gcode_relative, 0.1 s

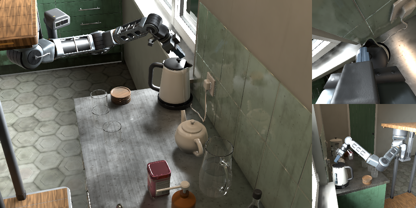R 1001 -7 260, 63 1 -78, -30 -92 -25, 0. Camera 461 -1525 1114, 22 79 -58, 97 -26 1

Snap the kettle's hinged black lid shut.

G91 G1 X-5.4 Y0.7 Z12.6 A-0.1 B0.4 C0.0 S40.0
